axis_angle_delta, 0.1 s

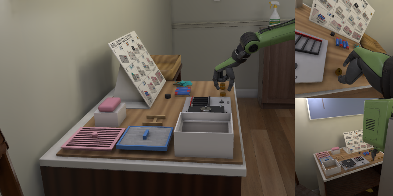R 398 -401 826, 0 0 -100, 80 -61 0, 22, tips 15 21 124, 15 72 125, 6 43 74, -10 40 66. Base. Camera 681 1015 1238, 3 -95 -30, -100 -1 -6

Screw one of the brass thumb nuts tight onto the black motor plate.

position: 0.3 0.3 -0.9; rotation: -0.04 -0.09 1.00 0.6; gripper: 2.1; thumb: 0.0 0.0 0.0; index: 0.0 0.0 0.0; middle: 0.0 0.0 0.0; ring: 0.0 0.0 0.0
base: 0.0 0.0 0.0
